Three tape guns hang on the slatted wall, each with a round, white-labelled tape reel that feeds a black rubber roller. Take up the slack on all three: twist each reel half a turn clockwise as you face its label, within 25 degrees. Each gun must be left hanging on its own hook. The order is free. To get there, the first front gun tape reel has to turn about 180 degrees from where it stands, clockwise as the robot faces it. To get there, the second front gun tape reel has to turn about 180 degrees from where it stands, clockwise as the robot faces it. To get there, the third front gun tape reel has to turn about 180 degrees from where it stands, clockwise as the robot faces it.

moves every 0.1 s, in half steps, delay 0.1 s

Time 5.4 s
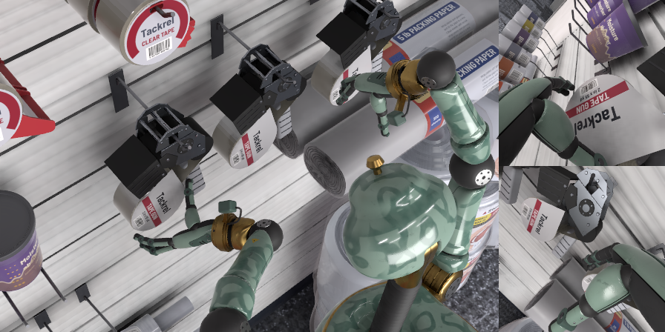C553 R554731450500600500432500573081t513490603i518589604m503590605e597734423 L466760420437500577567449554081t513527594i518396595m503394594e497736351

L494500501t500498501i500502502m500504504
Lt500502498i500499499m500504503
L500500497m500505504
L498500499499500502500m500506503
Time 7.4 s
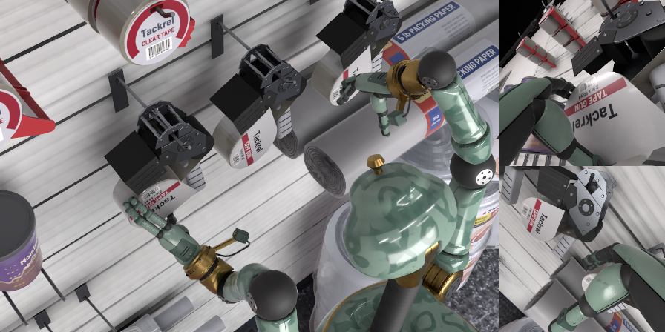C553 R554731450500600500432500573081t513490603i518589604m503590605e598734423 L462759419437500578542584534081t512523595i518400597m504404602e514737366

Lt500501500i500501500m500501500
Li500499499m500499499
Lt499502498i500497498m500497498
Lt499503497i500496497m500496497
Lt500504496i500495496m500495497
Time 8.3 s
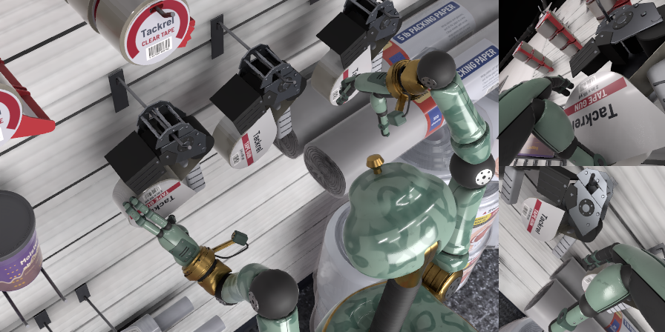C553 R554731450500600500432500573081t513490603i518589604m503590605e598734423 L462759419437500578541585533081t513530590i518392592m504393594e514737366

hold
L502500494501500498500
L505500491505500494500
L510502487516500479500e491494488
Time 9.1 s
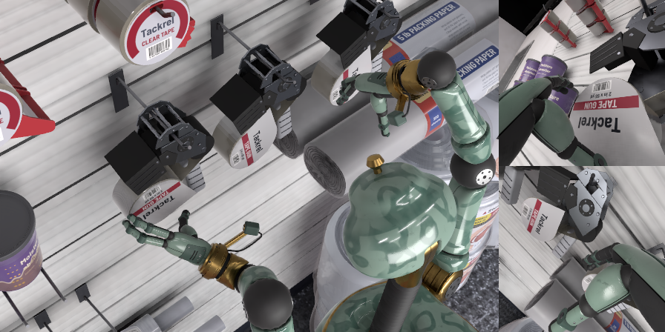C553 R554731450500600500432500573081t513490603i518589604m503590605e598733423 L465760417437500577565555553081t513530590i518392591m504391592e512735361

L511504499566500417500e461498465
L510500500563500422500e460502467
L509498502558500428500e462504471
L507498501547500443500e468506476
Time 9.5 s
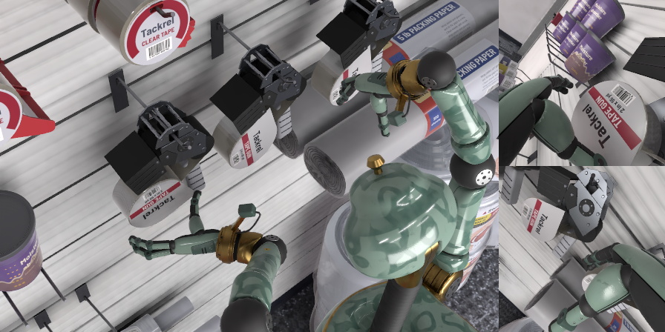C553 R554731450500600500432500573081t513490603i518589604m503590605e598734423 L468761417437500578576480562081t513530590i518392591m504391592e504734353

L504498498533500460500
L501498498519500479500
hold
hold
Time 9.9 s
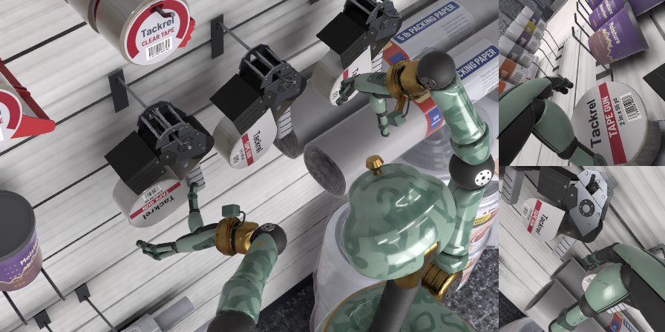C553 R554731449500600500432500573081t513490603i518589604m503590605e597734423 L468760418437500577566448554081t513530590i518392591m504391592e499735348

hold
hold
L496500502500506500500
L492500507500512500500t500498502i500502502m500503502
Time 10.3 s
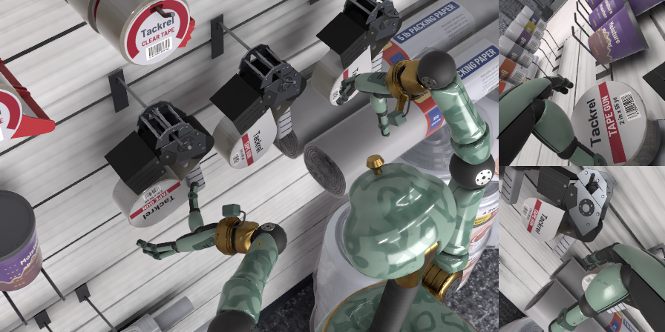C553 R554731450500600500432500573081t513490603i518589604m503590605e598734423 L468760419438500579567448553081t513530590i518392591m504391592e499735348

L487500510t500497502i499502501m500502501
L485500513t500498502i500503502m500503502
L487500513t500497503i500505504m500505504
L491500511t500497503i500504503
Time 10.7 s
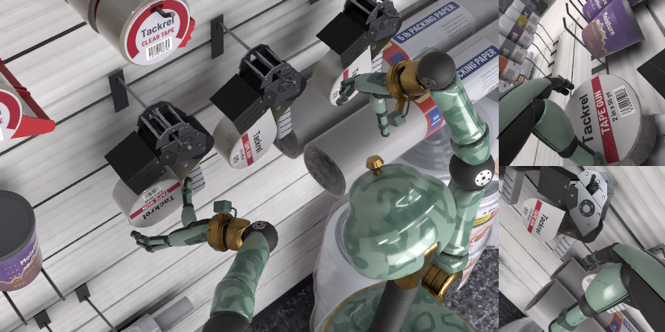C553 R554731449500600500432500573081t513490603i518589604m503590605e597734423 L465760422441500581569448551081t513527593i518395594m504394595e497736349

L496500505t500499501i500504503m500505504
R501500496 Lt500503498i500499500m500505504
Lt500503497m500505503
L500500497499500502500m500505504
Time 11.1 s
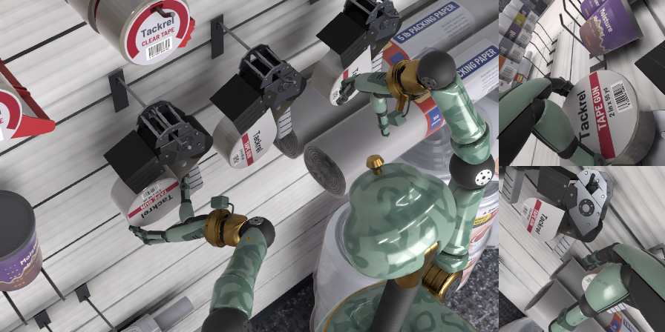C553 R554731450500600500432500573081t513490603i518589604m503590605e597734423 L465760423441500581569448551081t513528592i518396595m504401600e497736350

L498502496493500509500i500501500m500505503
L498502496487500517500t500499501i500504502m500501500
L499500494480500530500t500497503i500505503m500501499e508500516
L498500493472500539500
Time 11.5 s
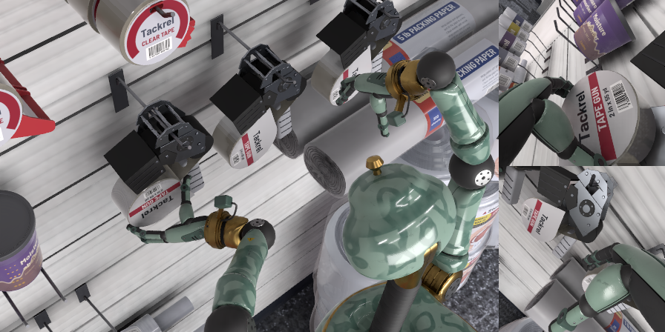C553 R554731449500600500432500573081t513490603i518589604m503590605e597734423 L464760423441500581574460554081t513528592i518398596m503403601e499736351

L495502494464500550500t500497502i500503502m500502501
L493502492456500560500i500503502m500503502e524500528
L495500491454500563500t499498501i500504502m500502501e521502529
L492498491454500563500e521504529
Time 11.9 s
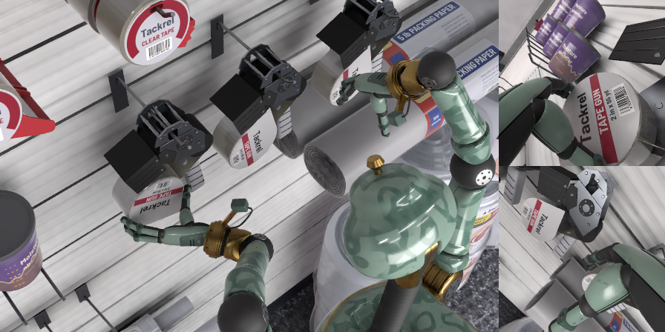C553 R554731450500600500432500573081t513490603i518589604m503590605e598734423 L463761422441500581581509559081t513526594i518400598m503404602e503735356

L492496491455500561500t499497502e524506528
L492496491455500561500m500502500e524506528
L493496492459500557500i500503502m500502501e519508527
L498496493464500550500t500499501e516510525
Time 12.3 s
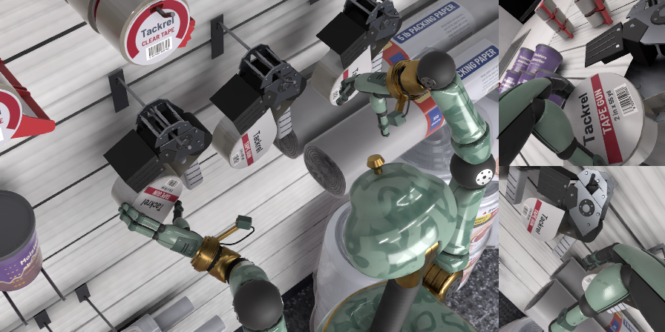C553 R554731450500600500432500573081t513490603i518589604m503590605e598733423 L461760421441500581560568543081t513524595i518401598m503406602e509736362

L499496494472500539500i499504502
L499496494481498528500t500498501m500502501
L498498496491498515500m500503501
L498500496
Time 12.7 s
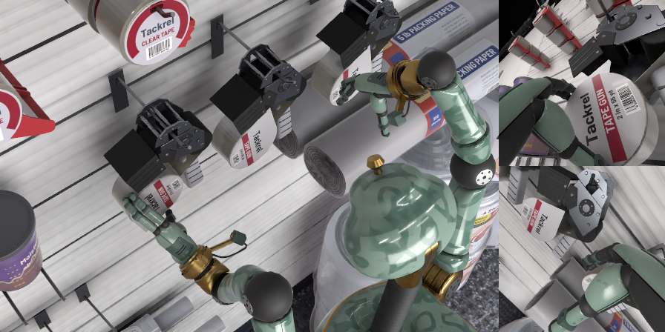C553 R554731450500600500432500573081t513490603i518589604m503590605e598734423 L461759421441500581542585530081t514523596i517403600m503407603e512737365

Lt499497502i500504502
hold
hold
L499500494501500498500t498501499i500497498m500495498
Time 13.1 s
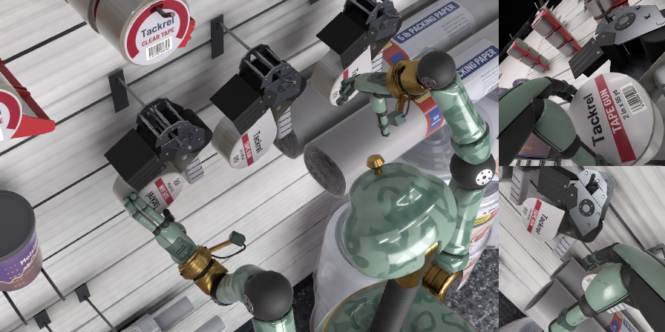C553 R554731450500600500432500573081t513490603i518589604m503590605e598733423 L461759421441500581542585531081t513520598i517406601m503409604e512737366

Lt500506496i500490494m500487493
L502500494502500497500t500509493i500486491m500484490
L503500492504500495500t501508493i500489492m500487491
L508500486504500495500t500505494
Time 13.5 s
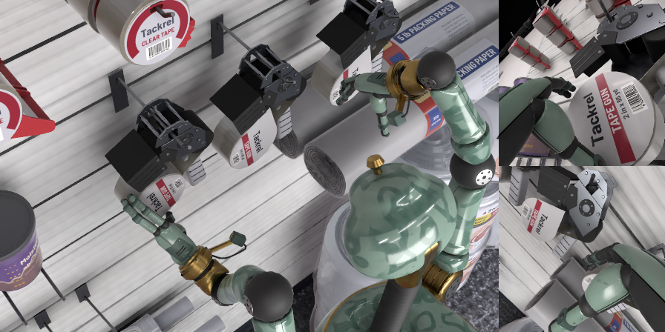C553 R554731450500600500432500573081t513490603i518589604m503590605e598734423 L461759420441500581544584532081t513529592i517393593m503393595e512737365

L513500480505500494500t500503496e497496490
L517502475506500492500t500501500e497494488
L518502473507498491500t500498502i500501500m500501500e501494488
L520506475514492478500t500497503i500503502m500502501e503494487
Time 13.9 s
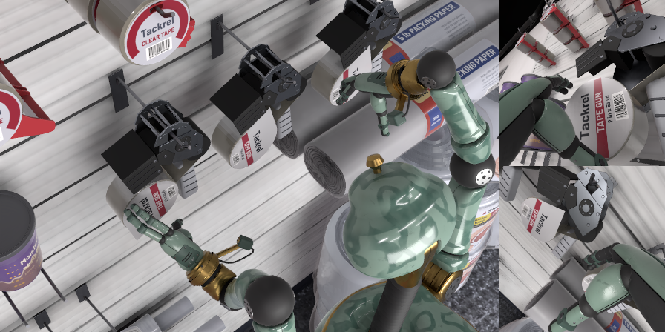C553 R554731450500600500432500573081t513490603i518589604m503590605e598733423 L465760416440500580549580536081t513531590i517392591m503391592e513735362

L525514474522486462500t500498502i500501501e499492484
L539524467526482447500i500501501e498490476
L549530462525482441500e499490472
L548528464518484448500e500490474
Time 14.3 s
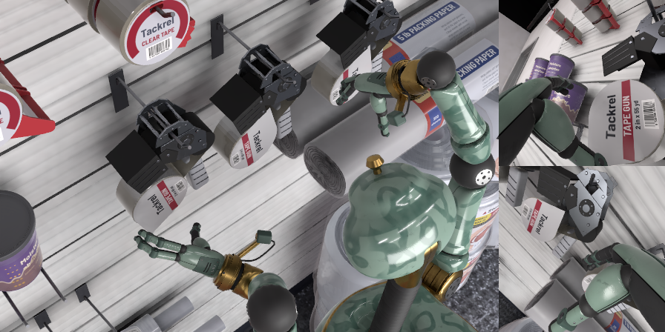C553 R554731450500600500432500573081t513490603i518589604m503590605e597734423 L473765409433510573567550555081t513529592i517393592m503392593e513733356

L542522469509488462500e499492482
L523512480505494481500e499498492
L506504492502498494500i500499500e498500499
Le499500502
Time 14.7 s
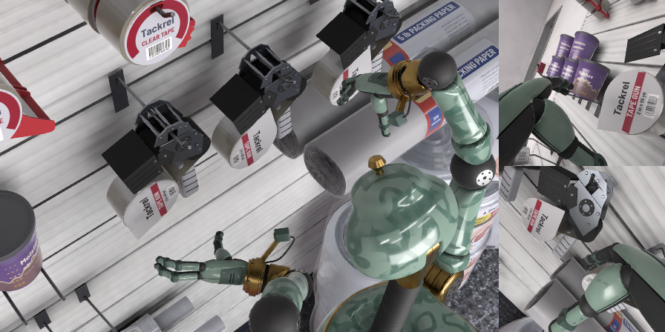C553 R554731449500600500432500573081t513490603i518589604m503590605e597734423 L479768405431519570571535561081t513529592i517393592m503392593e514732353

hold
hold
hold
hold
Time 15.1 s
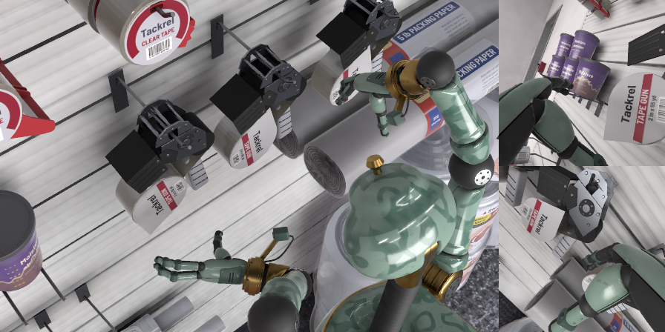C553 R554731450500600500432500573081t513490603i518589604m503590605e597734423 L478768405431519570572535561081t513529592i517392592m503392593e514732353

L501498496
hold
hold
hold
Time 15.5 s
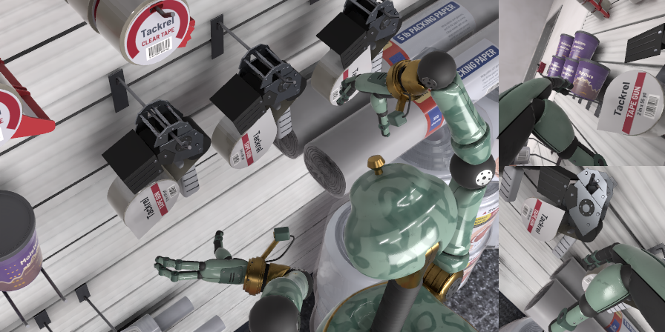C553 R554731449500600500432500573081t513490603i518589604m503590605e597734423 L479767405431519570571535561081t513529592i517392592m503392593e514732353

R500504497 L500504497
R501514496e500514503 L501514496e500514503
R501526496e497528500 L501528496e500528500
R499540494e499540502 L501540496e499540502
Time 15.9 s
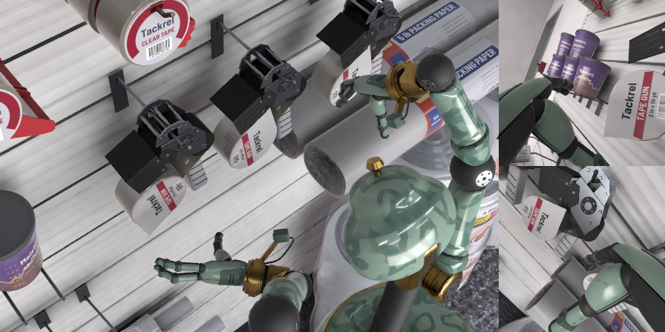C553 R554734450500600500432500573081t513490603i518589604m503590605e598735423 L478770405431519570572535561081t513529592i517392592m503392593e514733354

R499550494e508546506 L501550496e498544509
R501550496e508546506 L500550497e499544507
R501546496e502544504 L500544497e499542504
R499540494e496542502 L501540496e497542500
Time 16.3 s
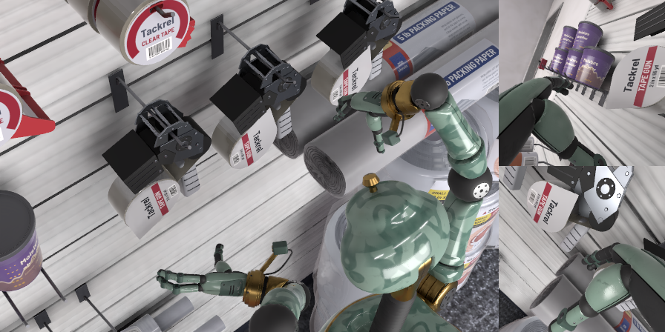C553 R554745450500600500432500573081t513490603i518589604m503590605e600747424 L478782406431519570572535561081t513529592i517392592m503392593e514744355

R499540494e499542502 L501542496e499542502
R499540494e497540500 L499542494e499542502
R501540496e496540502 L501540496e497542500
R500540497e498542503 L500540497e499542502
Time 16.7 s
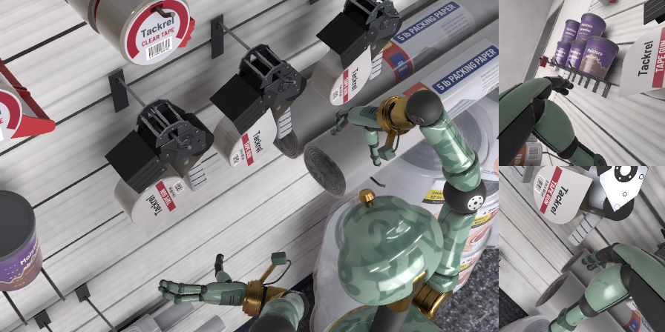C553 R554753449500600500432500573081t513490603i518589604m503590605e600753424 L478790405431519570572535561081t513529592i517392592m503392593e514751355

R500540497e498540503 L500540497e499540502
R500536497e494538501 L500536497e498540499
R501526496e482534494 L501526496e497536490
R499514494e484520495 L501512496e497522490
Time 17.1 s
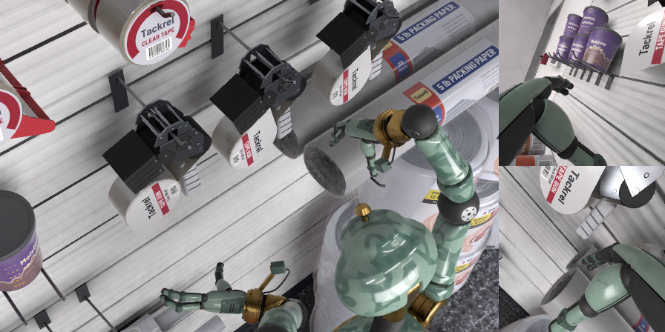C553 R554762450500600500432500573081t513490603i518589604m503590605e598764423 L479798405431519570571535561081t513529592i517392592m503392593e514762354

R499504494 Le498506499
hold
hold
hold
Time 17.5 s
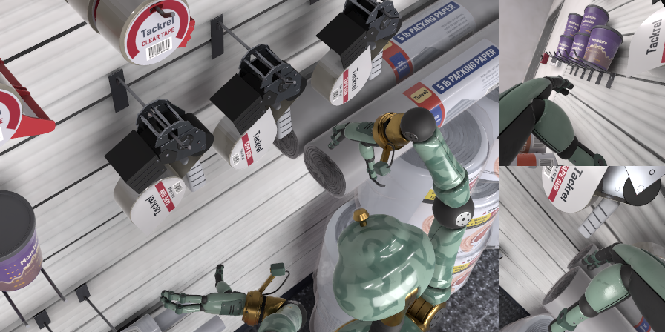C553 R554763449500600500432500573081t513490603i518589604m503590605e598765423 L479799405431519570572535561081t513529592i517392592m503392593e514763353

L500502497
Rt500498500i500503499m500501500
Rt500492496i500510495m500506497
Rt498486492i500515491m500513492
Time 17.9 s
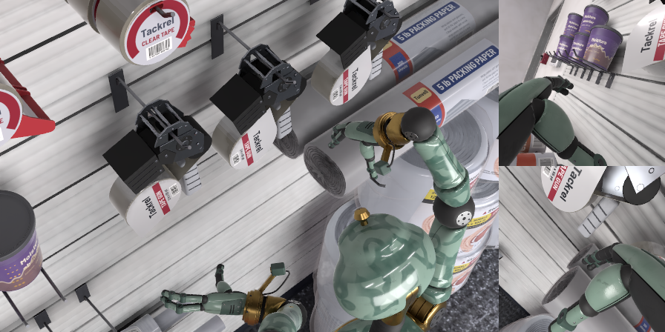C553 R554763450500600500432500573081t512488603i518591604m503590605e598765423 L479799405431519570572535561081t513529592i517392592m503392593e514763353

Rt500483488i500516489m500516489
Rt499487490i500514489m500515489
Ri500508492
Rt499497497i500506493
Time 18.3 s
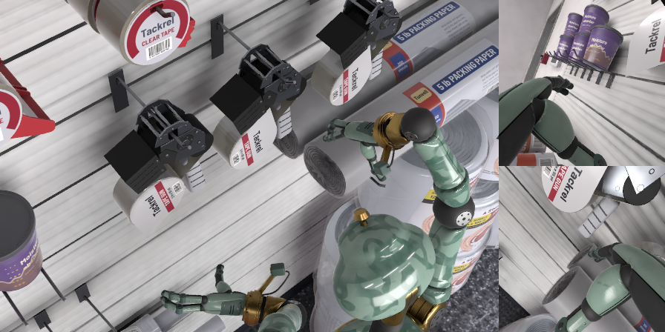C553 R554763450500600500432500573081t512471591i518606595m503608593e598765423 L479799405431519570572535561081t513529592i517392592m503392593e514763353

Rt501499498
hold
Ri500500499
R494500498504494498500t501501501i500499500m500499500
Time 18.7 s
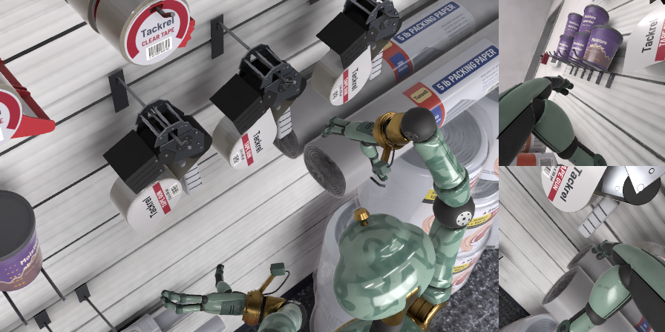C553 R554763450500600500432500573081t512469589i518610589m503611591e598765423 L478799405431519570572535561081t513529592i517392592m503392593e514763353

R482504501510482497500t500503503i500497502m500498501
R466506504516468495500t500501501i500500501m500499500
R454506505526452492500t500502502i500499502m500499501
R447504500536442490500i500499501
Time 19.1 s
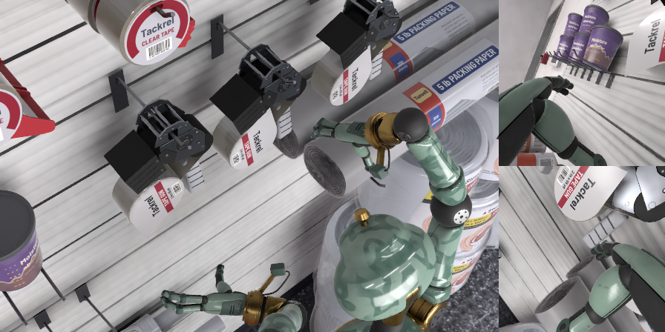C553 R547763452502599513416495554081t513471591i518609591m503609592e596765425 L479799405431519570571535561081t513529592i517392592m503392593e514763353

R451500492541440489500t500500501m500499502
R455496483545440487500t500501500i500498501m500499500
R460494477547442485500t500499500i500499501m500499501
R464492475548446484500
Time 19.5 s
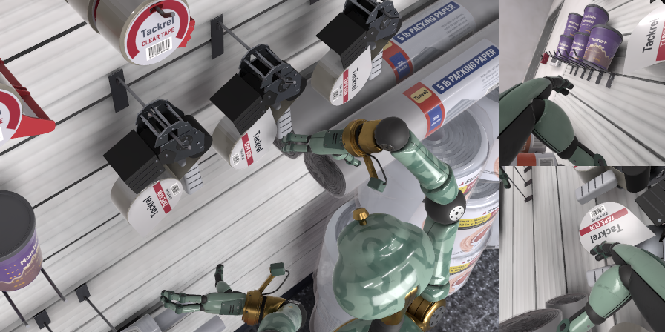C553 R537763450499589546401494509081t513472592i518607592m503608593e594766425 L478799405431519570572535561081t513529592i517392592m503392593e514763353

R465492473552448482500e489502504
R465494473553448480500
R466496476553450478500
R465498480554450479500
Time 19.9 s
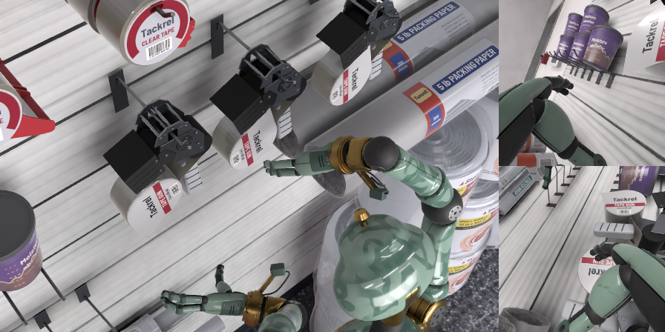C553 R529760446487565575405514471081t513471592i518607593m503608593e592765425 L478799405431519570571535561081t513529592i517392592m503392593e514763353

R460500487553450480500
R457500497552452482500
R454502507552454485500
R456504514547458488500
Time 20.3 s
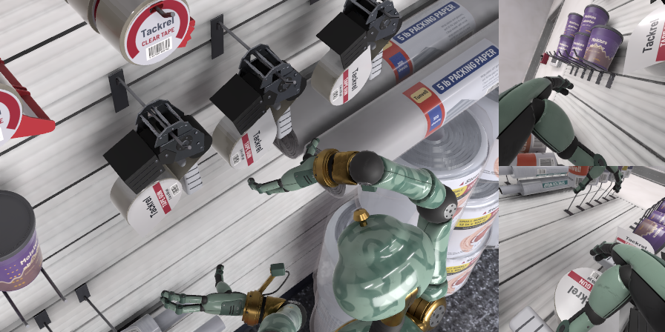C553 R518760446464535586424543451081t513471592i518607593m503608593e590767427 L478799405431519570572535561081t513529592i517392592m503392593e514763353

R464504517536466493500
R475504513522478497500
R489502504510490500500
hold
